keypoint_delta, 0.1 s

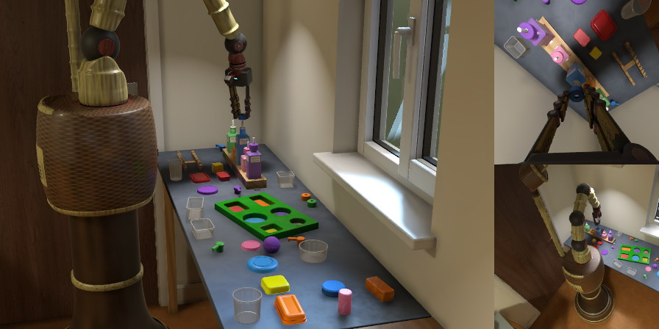R -22 615 2475, 8 98 17, -91 0 42, 31. Camera 1633, 0 32 95, 100 0 0

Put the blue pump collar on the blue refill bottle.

R501500499492500504506500498
